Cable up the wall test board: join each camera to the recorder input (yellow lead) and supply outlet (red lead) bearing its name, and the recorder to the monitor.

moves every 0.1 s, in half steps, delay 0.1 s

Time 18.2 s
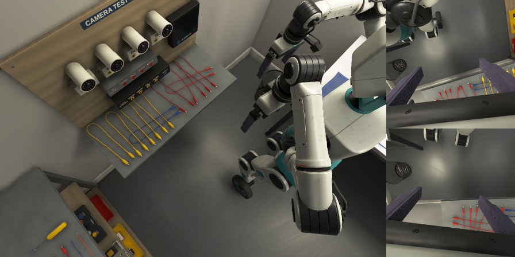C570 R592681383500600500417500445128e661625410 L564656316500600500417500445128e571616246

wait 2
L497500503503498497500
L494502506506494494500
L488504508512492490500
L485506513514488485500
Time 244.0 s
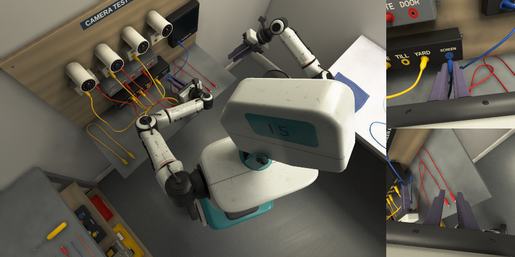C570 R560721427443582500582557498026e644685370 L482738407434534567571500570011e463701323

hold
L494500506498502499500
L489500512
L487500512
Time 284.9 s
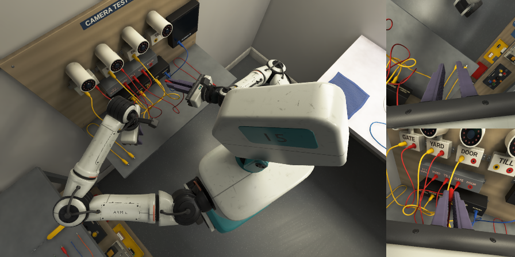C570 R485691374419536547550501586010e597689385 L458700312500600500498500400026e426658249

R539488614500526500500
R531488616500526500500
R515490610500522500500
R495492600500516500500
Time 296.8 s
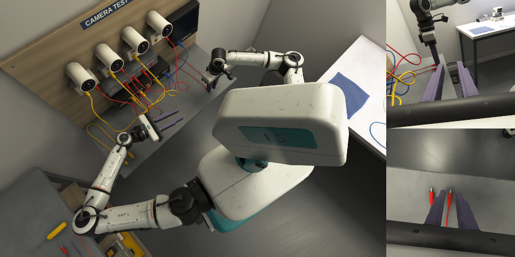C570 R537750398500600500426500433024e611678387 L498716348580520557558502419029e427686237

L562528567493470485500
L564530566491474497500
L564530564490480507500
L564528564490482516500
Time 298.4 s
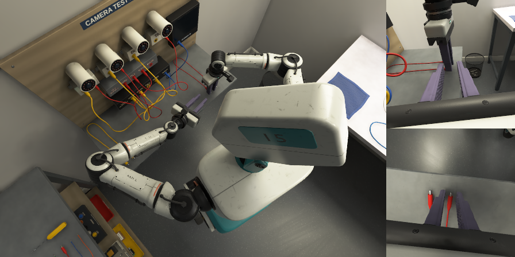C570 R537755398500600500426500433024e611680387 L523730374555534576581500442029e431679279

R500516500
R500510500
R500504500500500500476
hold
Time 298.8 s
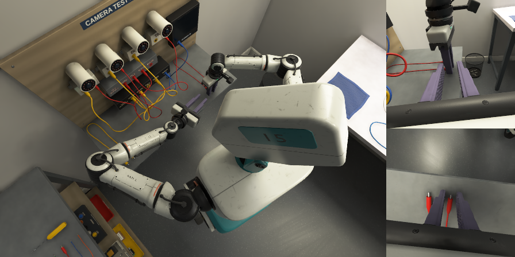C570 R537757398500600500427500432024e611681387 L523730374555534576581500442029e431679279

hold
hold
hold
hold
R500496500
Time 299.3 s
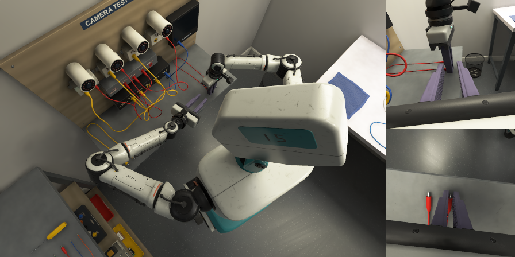C570 R537757398500600500427500432010e611681387 L523730374555534576581500442029e431679279

R500480500500498500500
R499464498500492500500
R501462496500476500500
R501468496500460500500e501478502
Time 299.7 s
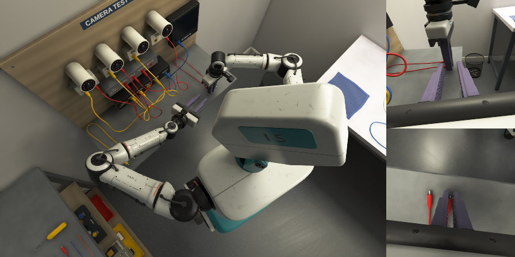C570 R537753398500600500428500430010e611680387 L523730374555534576581500442029e431679279

R498474494500452500500
R498478494500452500500 L501500502
R500482494499452498500 L508504512
R500482494499452498500 L518508524
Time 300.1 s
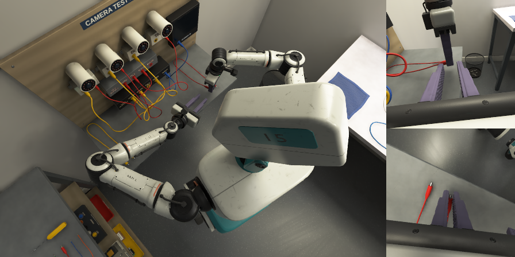C570 R537747396500600500455500411010e611676387 L523730375555534576581500442029e431679279

R498484494500452500500 L525512534
R498486494500450500500 L526514538
R498488494500446500500 L523514535
R498490492500444500500e498492501 L518510526
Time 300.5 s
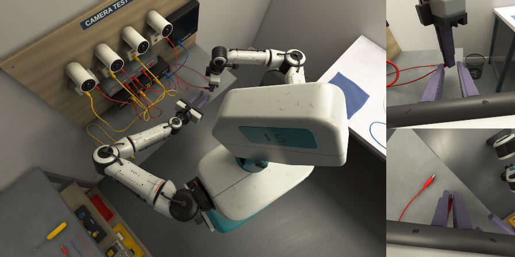C570 R537744395500600500491500400010e611675387 L528732381555534576581500441029e436682287

R498492492500442500500e498490501 L510504512
R498494492500442500500e500496500
R496496495498442501500e500498500 L500500500
R496498495500442500500
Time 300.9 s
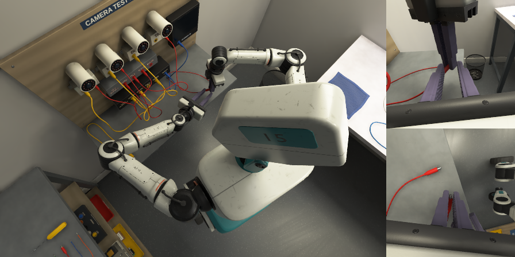C570 R536742394500600500528500404010e611674388 L531733385555534576581500442029e438683291

R496496495500442500500
R498494492500442500500
R498496494500452500500
R499498496500464500500
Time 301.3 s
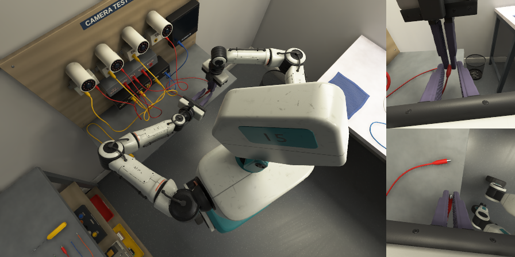C570 R535741392500600500570500429010e610673388 L531733385555534576581500442029e438683291

R499500498500480500500
hold
hold
hold
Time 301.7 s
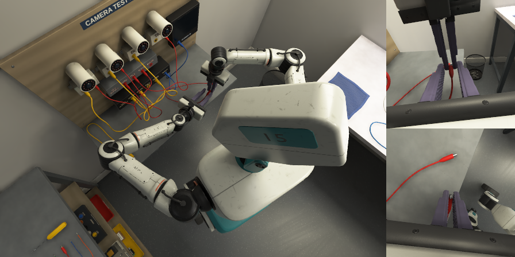C570 R535741392500600500582500442010e610674388 L531733385555534576581500442029e438683291

L501512504
L505526509502500499500
L507528510
L505524511
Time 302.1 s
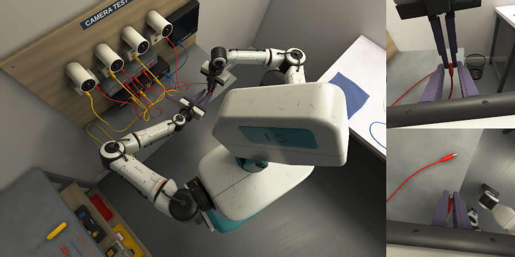C570 R535741392500600500581500442010e610674388 L531736386555534576581500442029e439686291

L505520509
L504514507
L503506503
L501500502502498499471
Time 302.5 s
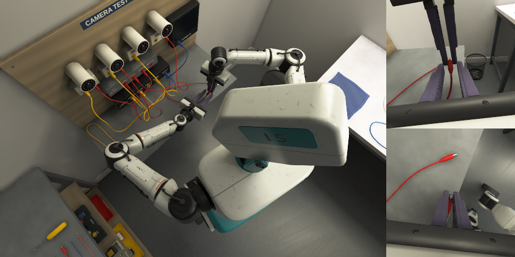C570 R535741392500600500581500442010e610674388 L533741388555533576581500442029e441691292

L500500500
L499500498500500500500
hold
hold
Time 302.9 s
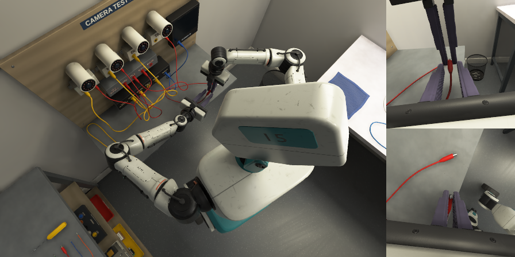C570 R535741392500600500581500442010e610674388 L533741388555533577582500442029e441692292

hold
hold
hold
R500500500500500500516
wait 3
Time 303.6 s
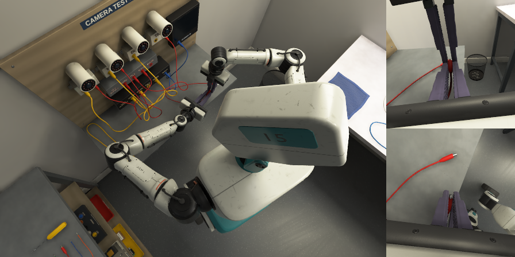C570 R535741392500600500581500442010e610674388 L533741388555533577581500442010e441691292

hold
hold
R505494509
R515486522
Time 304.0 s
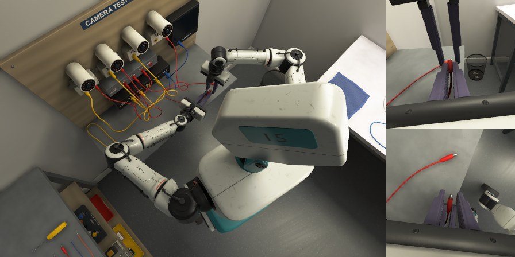C570 R535741392500600500581500442026e610674388 L533741388555533577581500442010e441691292

R525484534500506500500
R528488537500520500500e525488499
R524496537500536500500
R520506530500550500500
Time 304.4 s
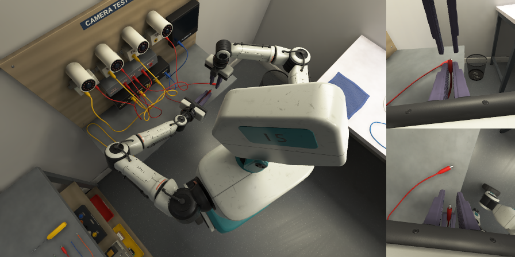C570 R540738399500600500575500434026e614672387 L533741388555533577581500442010e441691292

R516512524500558500500
R515514522500560500500
R515516522500560500500
R515516522500560500500
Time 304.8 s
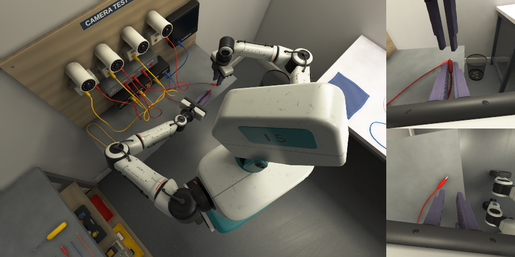C570 R544741405500600500540500408026e617673387 L533741388555533577581500442010e441691292

R513516523500558500500e510498499
R513520523500558500500e504504499
R512526517500546500500e504512499
R509536510500526500500e504512499 L501500502
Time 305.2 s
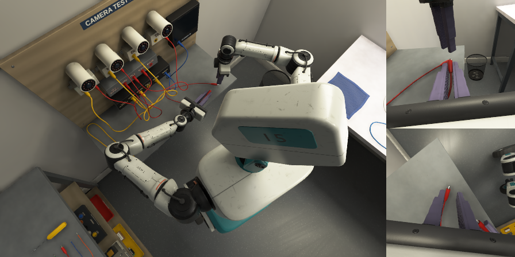C570 R547744409500600499498499400026e619674387 L533740388555533577581500442010e441691292

R506534505502510499500
hold
R499502498500500500500
hold
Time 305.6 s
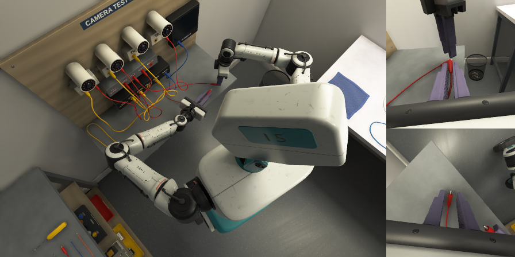C570 R548750410500600500490500401026e619676386 L533741388555533577581500442010e441691292

hold
R500514500
R500526500
R500528500
R498522501
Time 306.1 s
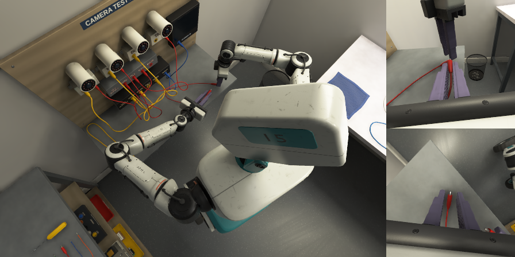C570 R548752410500600500490500401026e619678386 L533741388555533577581500442010e441691292

R500520500
R500516500
R498510501
R498504501500500500474
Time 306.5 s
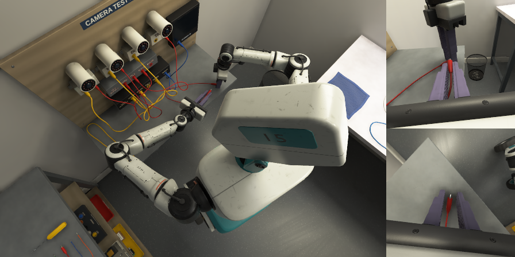C570 R548757410500600500490500401026e618680386 L533741388555533577581500442010e441691292

R500500500
hold
hold
hold
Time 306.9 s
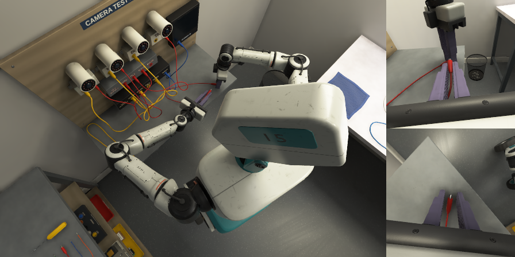C570 R548758410500600500490500401018e618680386 L533741388555533577581500442010e441691292

hold
R500496500 L499496498
R500478500 L498478492
R499456498500498500500 L497456484500498500500
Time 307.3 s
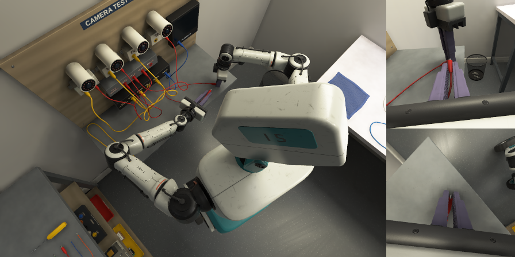C570 R548757410500600500490500401010e618680386 L533740387555533577581500442010e441691292

R496436495500488500500 L492430475498496501500
R493422492500476500500 L484410467498496501500
R490404486500464500500e495456504 L469404461498496501500
R486394483502454499500 L455408457500496500500
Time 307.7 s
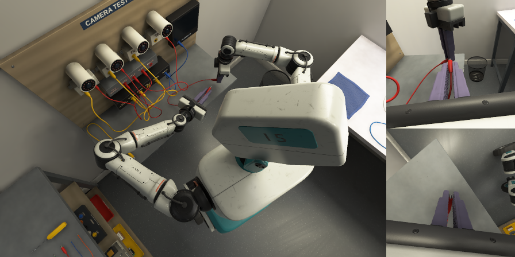C570 R547742409500600500503500400010e619675387 L530724381553534578583500444010e437677290

R484394482505448503500 L435418453500496500500
R481402481507444504500 L420432451498496501500
R483416480511442507500 L409446450498490501500
R481428481514442510500 L403456457500482500500
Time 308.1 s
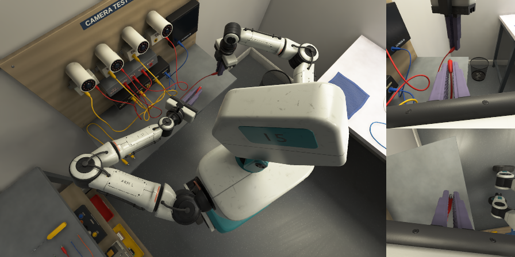C570 R543719405496600504542505409010e618666387 L515707371549534580585500448010e429659273

R482440483517444514500e523476493 L412470485500464500500
R483448484517446516500 L425484515498446501500
R485456484516446518500 L443496532499438502500
R483458484513446521500 L457502536501438502500
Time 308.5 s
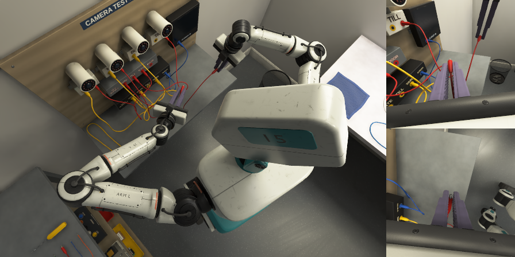C570 R540708401485598512571520432010e622661385 L498701369528535589595499470010e428652260

R482464483512448526500 L468504531500436500500
R482470483511448528500 L474502525500436500500
R485474484511448528500 L474504525501436502500
R485476484509450529500 L468508533502436501500
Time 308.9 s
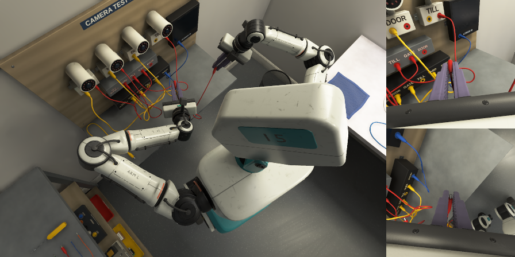C570 R535699397459591511586542472010e632663383 L490702375479535591598500522010e436650284

R485480486506458525500 L458514546502440499500
R490486488504470520500 L449518558500446500500
R494492494504484511500 L445522559500456500500e552524553
R499498496501494504500 L449528558500468500500
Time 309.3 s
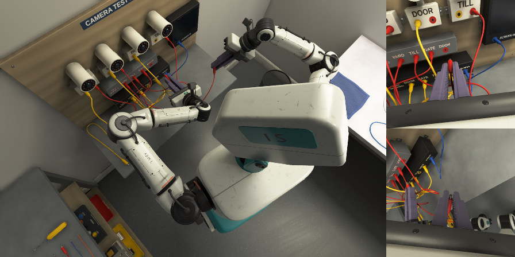C570 R533695395443582501582557498010e639668380 L480705386443535574579501561010e452655306

L452530555500482500500
R500500500 L453530552
L462524545
L471518534
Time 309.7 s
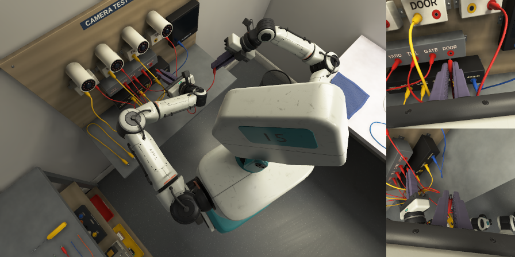C570 R533695394443582501582557499010e640668380 L470711397434535566571501570010e458660311

L483510520
hold
hold
hold
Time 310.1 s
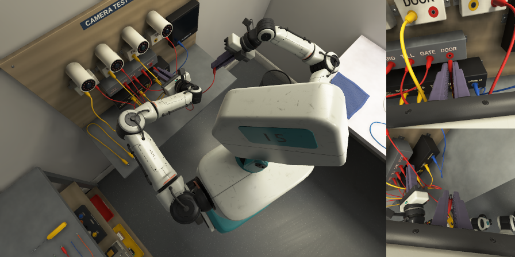C570 R533695394443582501582557499010e640668380 L467713401435535567572501570010e457662311

hold
hold
hold
hold
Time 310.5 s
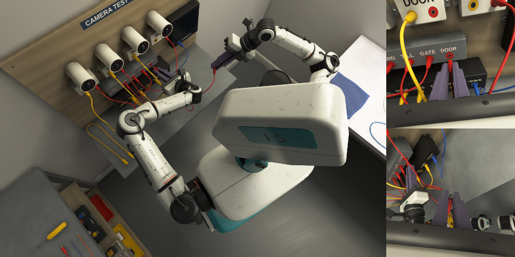C570 R533695394443582501582557499010e640668380 L467713401435535567572501570010e457662311

hold
hold
hold
hold
L495500506503498503500
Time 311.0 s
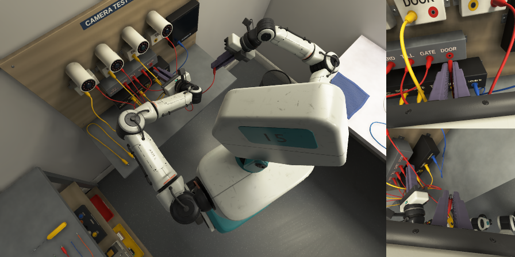C570 R533695394443582501582557499010e640668380 L467713401435535567572501570010e457662311

L491498511506498505500
L489500512505498503500
L488500510
L490500509
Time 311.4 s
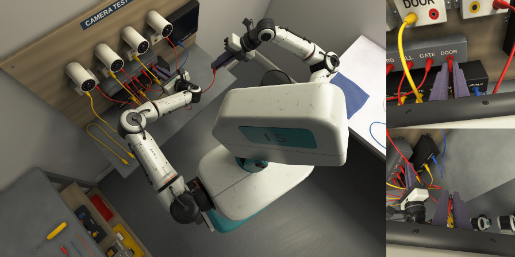C570 R533695394443582501582557499010e640668380 L465712403433532567571500571010e458663312

L490500509
hold
L494500506
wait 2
L490500509
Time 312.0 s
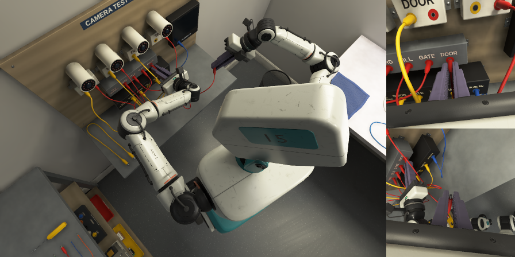C570 R533695394443582501582557499010e640668380 L464712404433532567571500571010e458663312

L487500512
L483498514
L480498517
L477498520
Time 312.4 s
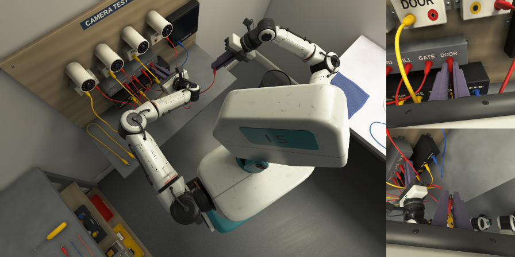C570 R533695394443582501582557499010e640668380 L464712404433532567571500571010e458663312

L474498523
hold
hold
L485498511
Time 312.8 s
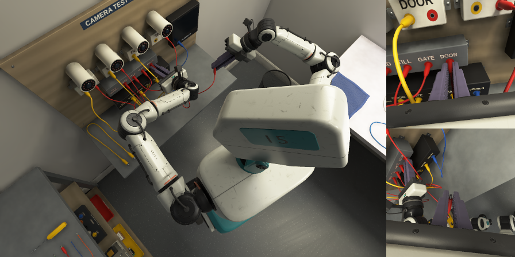C570 R533694394443582501582557499010e640668380 L463712405433533567571500571010e458663312

L492498507
L496498501
L501498498
hold
